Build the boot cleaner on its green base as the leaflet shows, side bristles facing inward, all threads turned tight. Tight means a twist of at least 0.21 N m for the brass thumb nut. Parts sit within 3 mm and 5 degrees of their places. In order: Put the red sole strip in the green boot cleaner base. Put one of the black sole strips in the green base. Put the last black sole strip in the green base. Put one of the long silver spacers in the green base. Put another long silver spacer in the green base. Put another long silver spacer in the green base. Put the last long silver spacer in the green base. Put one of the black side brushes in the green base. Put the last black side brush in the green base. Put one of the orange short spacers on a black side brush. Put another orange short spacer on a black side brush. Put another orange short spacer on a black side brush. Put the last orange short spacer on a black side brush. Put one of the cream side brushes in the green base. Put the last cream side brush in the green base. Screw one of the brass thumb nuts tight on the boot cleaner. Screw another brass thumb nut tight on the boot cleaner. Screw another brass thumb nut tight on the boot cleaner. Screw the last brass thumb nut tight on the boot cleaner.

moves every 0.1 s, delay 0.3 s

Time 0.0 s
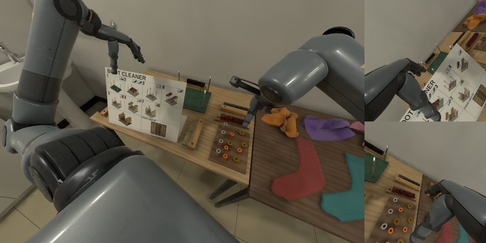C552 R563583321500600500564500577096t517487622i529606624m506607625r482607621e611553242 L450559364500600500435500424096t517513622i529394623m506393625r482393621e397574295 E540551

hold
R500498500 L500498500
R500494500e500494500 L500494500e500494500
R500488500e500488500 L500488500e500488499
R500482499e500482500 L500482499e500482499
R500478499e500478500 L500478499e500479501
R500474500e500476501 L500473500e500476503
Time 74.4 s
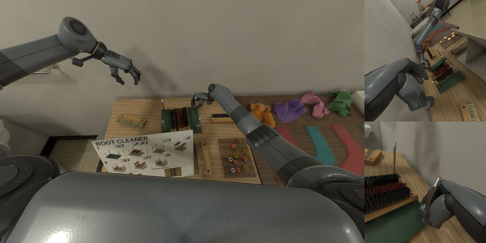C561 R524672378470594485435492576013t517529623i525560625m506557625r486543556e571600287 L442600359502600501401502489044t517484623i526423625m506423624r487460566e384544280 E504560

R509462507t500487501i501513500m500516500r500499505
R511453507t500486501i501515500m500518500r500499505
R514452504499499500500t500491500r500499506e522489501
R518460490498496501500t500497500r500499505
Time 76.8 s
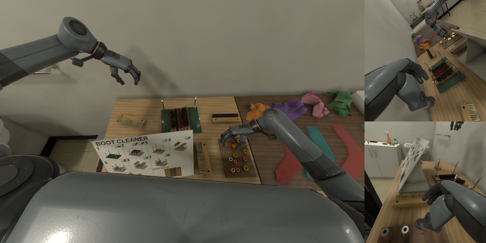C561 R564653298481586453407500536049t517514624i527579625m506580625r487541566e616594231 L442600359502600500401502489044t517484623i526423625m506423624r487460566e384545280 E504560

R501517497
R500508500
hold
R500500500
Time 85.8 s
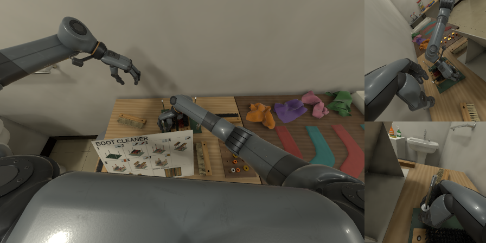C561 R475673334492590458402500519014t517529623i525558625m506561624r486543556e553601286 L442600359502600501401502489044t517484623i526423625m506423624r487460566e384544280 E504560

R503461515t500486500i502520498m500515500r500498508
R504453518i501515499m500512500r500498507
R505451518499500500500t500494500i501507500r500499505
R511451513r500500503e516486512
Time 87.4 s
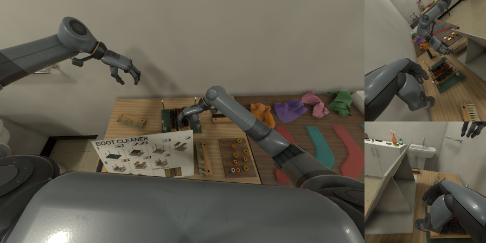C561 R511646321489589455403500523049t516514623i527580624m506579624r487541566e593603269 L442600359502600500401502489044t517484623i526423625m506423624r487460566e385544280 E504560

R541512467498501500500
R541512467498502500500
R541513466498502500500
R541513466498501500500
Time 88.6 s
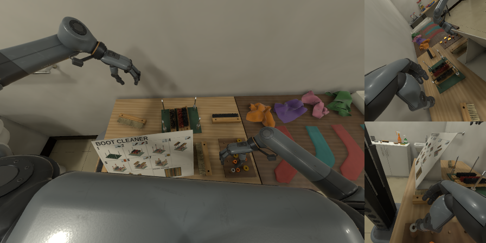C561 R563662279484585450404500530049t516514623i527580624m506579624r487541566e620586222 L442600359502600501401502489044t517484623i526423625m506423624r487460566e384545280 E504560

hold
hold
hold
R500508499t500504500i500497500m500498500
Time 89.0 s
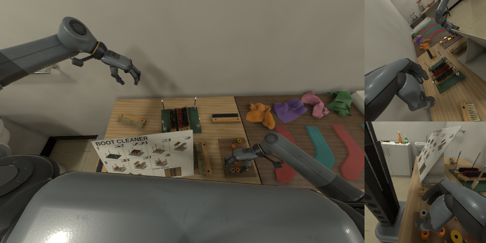C561 R568666274484585449405500530049t516514623i527580624m506579624r487541566e620585219 L442600359502600501401502489044t517484623i526423625m506423624r487460566e384544280 E504560

R500515499500501500500t500506500i500495500m500496500
R500517500m500496500
R499514500501500500500t500504500i500496500m500496500
R499508500t500504500i500496500m500496500
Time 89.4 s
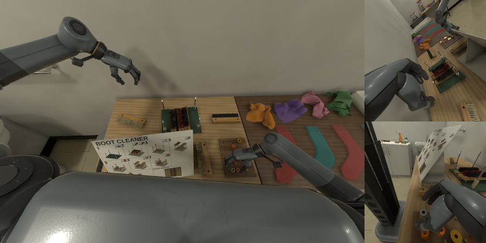C561 R568668274484585449405500530048t516514623i527579624m506579624r487541566e620586220 L442600359502600501401502489044t517484623i526423625m506423624r487460566e384544280 E504560

R500502500i500496500m500496500
Rt500504500i500496500m500496500
Rt500504500i500496500m500496500
Rt500504500i500496500m500496500
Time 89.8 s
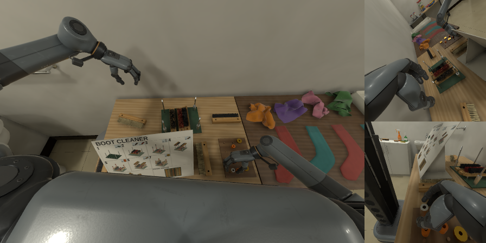C561 R568673274484585450405500531037t517520624i526574624m506574624r487541566e618589220 L442600359502600501401502489044t517484623i526423625m506423624r487460566e384544280 E504560

Rt500504500i500496500m500496500
Rt500504500i500496500m500496500
Rt500504500i500496500m500496500
Rt500504500i500496500m500496500
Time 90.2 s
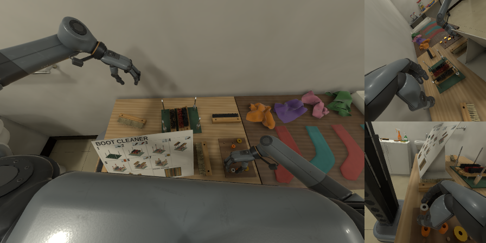C561 R568673274484585450405500531028t517524624i526569624m506569624r487541566e618589220 L442600359502600501401502489044t517484623i526423625m506423624r487460566e384544280 E504560

Rt500504500i500496500m500496500
Rt500504500i500496500m500496500
R500499500t500505500i500496500m500496500
R500493500t500500499i500498500m500501500
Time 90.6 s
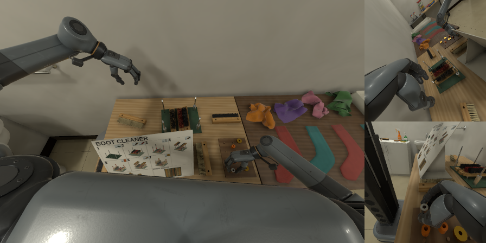C561 R568673274484585450405500531019t517529624i525564624m506564624r487541566e618589220 L442600359502600501401502489044t517484623i526423625m506423624r487460566e384544280 E504560

R499486502t501514496i500494498m500495498r500500499
R490481510500502500500t503527489i499488495m500488494r500500497
R480478519501504501500t505535484i499483493m500483492
R472479528502505501500r500500497
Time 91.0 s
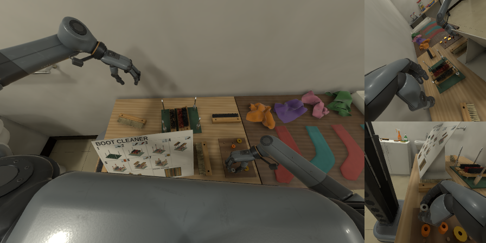C561 R568672274484585450405500531014t516531624i525561625m506562625r487541566e618588220 L442600359502600501401502489044t517484623i526423625m506423624r487460566e384544280 E504560

R467482534502505500500i499483493m500483491r500500497
R465485536501506500500m500482491
R464486536502506500500r500500497
R464487536502506500500t505530486m500483491r500500497
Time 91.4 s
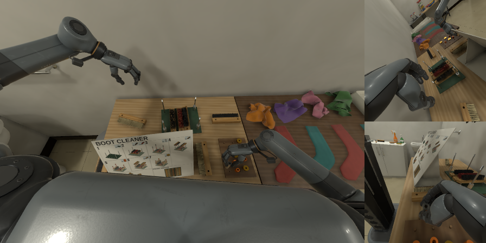C561 R561664282481586452406499535009t516535622i525560624m506561624r487541563e618589222 L442600359502600501401502489044t517484623i526423625m506423624r487460566e384544280 E504560

R464486536502506501500
R464486536503507501500t505528487i499484494m500484492r500501498
R464487535503507500500t505528488r500501498
R465487535502506500500i499485494
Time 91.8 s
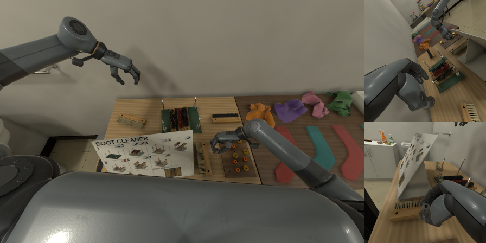C561 R545658297478587456410499543009t516535622i525560624m506561624r487541560e614596232 L442600359502600501401502489044t517484623i526423625m506423624r487460566e384544280 E504560

R464486536502506500500t504527488r500501499
R465487536503506500500
R464487535503506500500
R464487535502507500500t504526489m500485492
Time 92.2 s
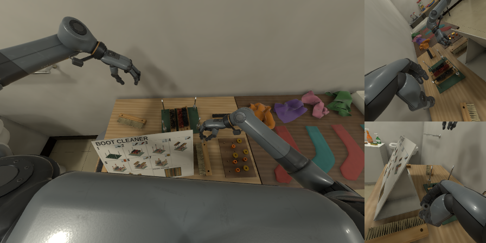C561 R530652313473588460414497551009t517535623i525560624m506561624r487542557e608602245 L442600359502600501401502489044t517484623i526423625m506423624r487460566e384544280 E504560

R465486535502507499500
R465486535503506499500
R464487535503506500500
R464487535503506500500
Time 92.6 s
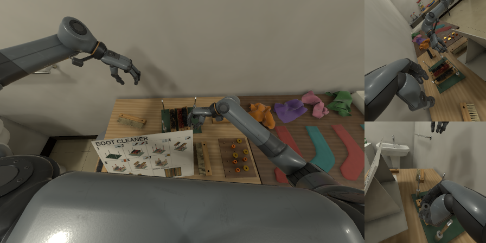C561 R514647328470589465419496558009t516535623i525560624m506561624r486542557e598605258 L442600359502600501401502489044t517484623i526423625m506423624r487460566e384544280 E504560

R464487535503506500500
R465487535502507499500
R465488535502507499500
R464488535503506499500
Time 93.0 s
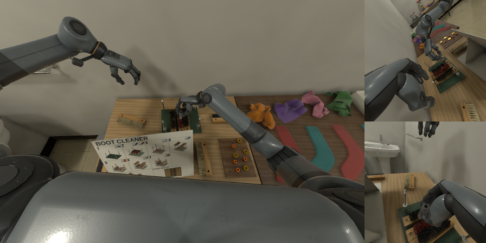C561 R499641344468590471424494565009t516535623i525560624m506561624r486542557e586605272 L442600359502600501401502489044t517484623i526423625m506423624r487460566e384544280 E504560

R465489535503506500500
R469492531502506500500e470484523
R475496526502505499500e479480521
R483500518e488482516
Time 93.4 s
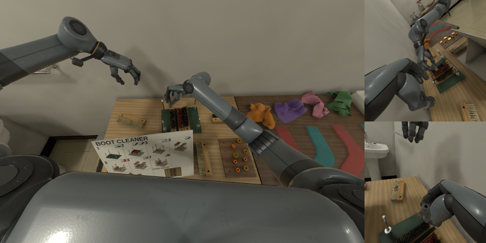C561 R483636359467591477430493572009t516535623i525560624m506561624r486542557e572601284 L442600359502600501401502489044t517484623i526423625m506423624r487460566e384544280 E504560

R492504510501502500500e494490509
R498504504e499497502
hold
hold
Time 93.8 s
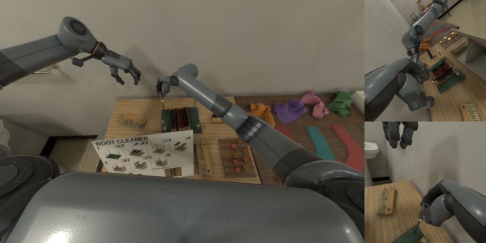C561 R472633370466592481435492576009t516535623i525560624m506561624r486542557e562593293 L442600359502600501401502489044t517484623i526423625m506423624r487460566e385544280 E504560

R501500500501500500500
R500500500
hold
hold
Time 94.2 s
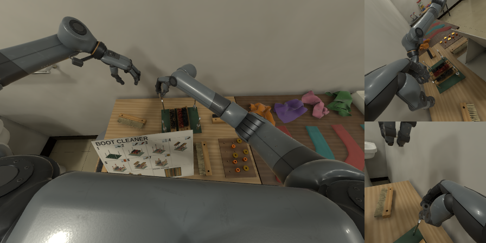C561 R471634372466592481436492576009t516535623i525560624m506561624r486542557e561593294 L442600359502600501401502489044t517484623i526423625m506423624r487460566e384544280 E504560

R501501499500500499500
R501502498501500498500
R500504498501500497500
R500505498501500497500
R500507498
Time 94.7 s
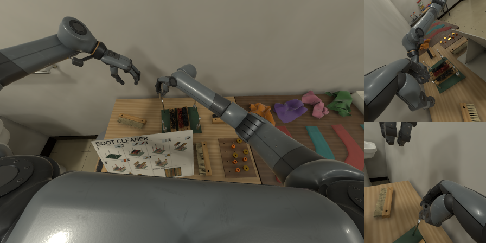C561 R471635372467592482436492576009t516535623i525560624m506561624r486542557e561593294 L442600359502600501401502489044t517484623i526423625m506423624r487460566e384544280 E504560

R500508499500500499500
hold
R500501500
hold
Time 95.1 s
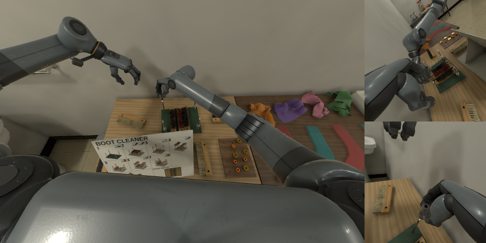C561 R471637371470594483435493576009t516535623i525560624m506561624r486542557e561593294 L442600359502600501401502489044t517484623i526423625m506423624r487460566e384544280 E504560

hold
R501505500
R501513500
R500523499
R500529500
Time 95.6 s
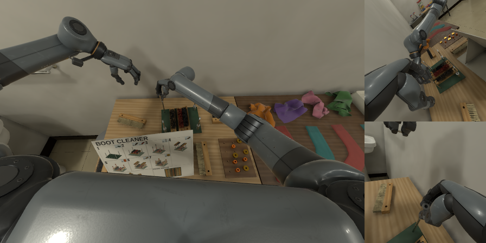C561 R471638371470594483435493576009t516535623i525560624m506561624r486542557e560593294 L442600359502600501401502489044t517484623i526423625m506423624r487460566e384544280 E504560

R500534500
R500535500
R500535499
R501534500
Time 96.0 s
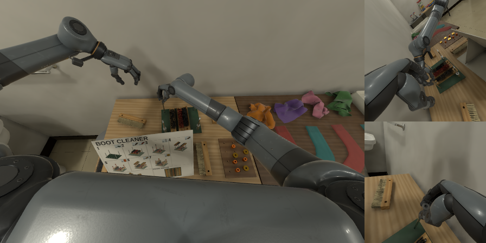C561 R471649371470594483435493576009t516535623i525560624m506561624r486542557e558595293 L442600359502600501401502489044t517484623i526423625m506423624r487460566e384544280 E504560

R500532500
R500529499
R500522499
R500514500t505526490m500484492e488493503
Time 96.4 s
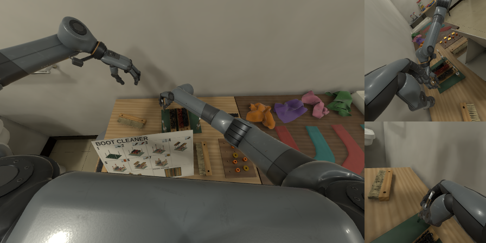C561 R471664371470594483435493576009t516535623i525560624m506561624r486542557e552596291 L442600359502600501401502489044t517484623i526423625m506423624r487460566e384544280 E504560

R500507500e494494504
hold
hold
hold
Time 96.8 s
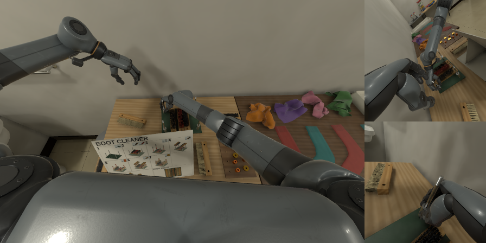C561 R471673371470594483436493576009t517534623i525560624m506561624r486542557e544594292 L442600359502600501401502489044t517484623i526423625m506423624r487460566e384544280 E504560

R500500500t503519493i499489496m500489494
Rt501507498i500496499m500496498
Rt500499500i500501500m500501500
R501498500t500499500i500501500m500502500
R502493501t500498500i500502500m500502500e512499503
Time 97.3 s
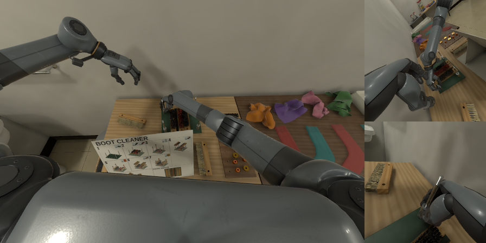C561 R471673371470594483435493576009t517534623i525560624m506560624r486542557e544593292 L442600359502600501401502489044t517484623i526423625m506423624r487460566e384544280 E504560

R503486503501502499500t500498500i500502500m500502500e520500504
R507473506501504498500t500494500i501505500m500505500r500499501
R512462507501505498500t500487500i501512500m500511501r500499505
R518456507502506498500t500483500i502517500m500515501r500498506
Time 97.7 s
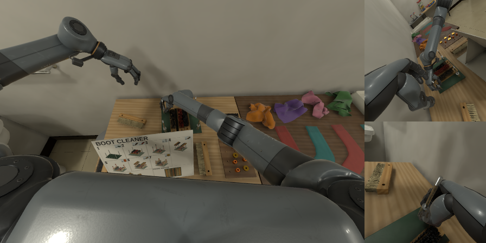C561 R472671371470594483435493576014t517532623i525563625m506563624r486542557e546593293 L442600359502600500401502489044t517484623i526423625m506423624r487460566e385544280 E504560

R523456506502506497500t500482500i502518500m500518500r500498506
R529458504501507497500t500483500i502517500m500518500r500499505e532501495
R535463503501507497500t500483500i502517500m500518499r500500504
R542471499501507496500t500485500i501513500m500514500
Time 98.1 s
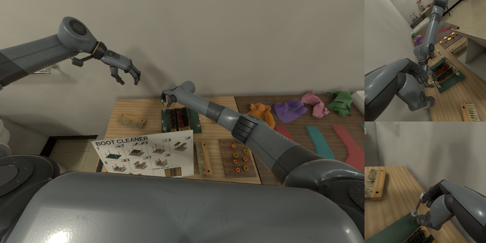C561 R476657374472595487441494580036t517521624i526574625m506573625r487541561e560594294 L442600359502600500401502489044t517484623i526423625m506423624r487460566e384544280 E504560

R546477497501507496500
R549485494500507497500t500496500i500502500
R551493492500506497500
R552499491500505497500
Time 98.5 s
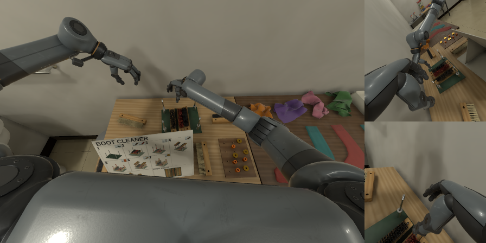C561 R491641375476597492449494586079t517500624i528596625m506595625r487540566e575594291 L442600359502600500401502489044t517484623i526423625m506423624r487460566e385545280 E504560

R551502490500505497500
R551503489500505497500
R551503489500505497500
R551504489500505497500e530492477
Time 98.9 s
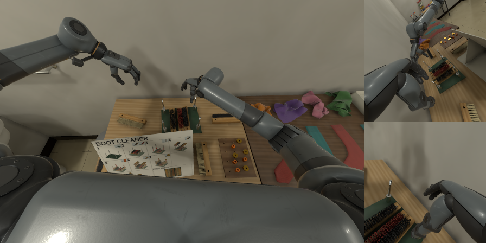C561 R513637372480598496458495590086t517496624i528598625m506598625r487540566e590594283 L442600359502600500401502489044t517484623i526423625m506423624r487460566e384545280 E504560

R551504490500505497500
R551506490500505497500
R550508490500506497500
R549513489500507496500
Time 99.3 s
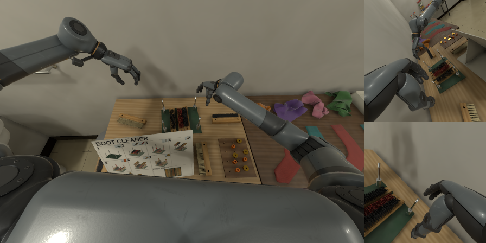C561 R535638367484599498464497593086t517496624i528598625m506598625r487540566e603593273 L442600359502600500401502489044t517484623i526423625m506423624r487460566e384545280 E504560

R548518490500507496500
R543526491500508496500
R538533492500508496500
R529541494500509495500
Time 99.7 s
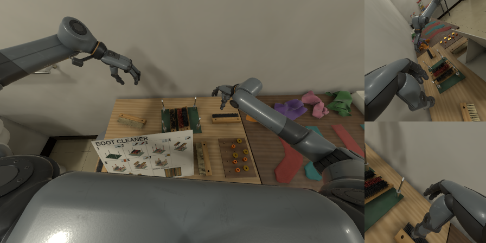C561 R556642363489599499473498596086t517496624i528598625m506598625r487540566e612589262 L442600359502600500401502489044t517484623i526423625m506423624r487460566e384544280 E504560

R520545496500509495500
R510544497500508496500
R504538499500506496500
R500528499500504497500
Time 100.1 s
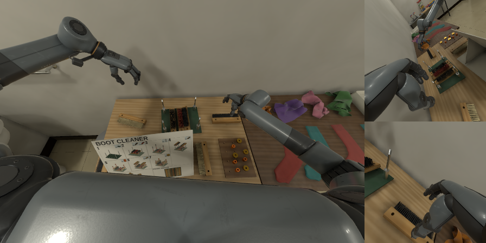C561 R573655360495600500485499599086t517496624i528598625m506598625r487540566e613592255 L442600359502600501401502489044t517484623i526423625m506423624r487460566e384544280 E504560

R499518499500503498500
R499508500
hold
hold
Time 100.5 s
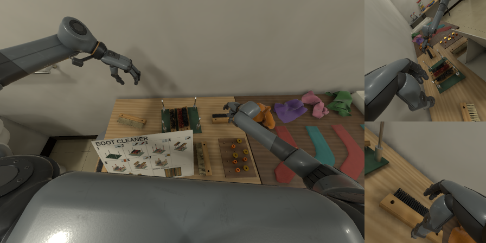C561 R576672359500600500494500600086t517496624i528598625m506598625r487540566e607600253 L442600359502600501401502489044t517484623i526423625m506423624r487460566e384544280 E504560

hold
R501507500t500504500i500496500m500496500
R501514501
R501516501t500502500i500499500m500501500
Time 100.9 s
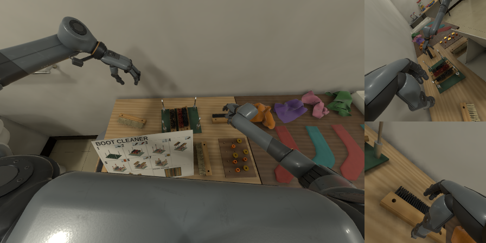C561 R576674359501600500495500600086t517496624i528598625m506598625r487540566e605601254 L442600359502600501401502489044t517484623i526423625m506423624r487460566e384544280 E504560

R500513500t500508501i500497501m500497500r500500499
R500508499t500501500i500499500m500498500r500500501
Rt500506500i500497500m500496499r500500499
Rt500513500i500494500m500493499r500500497
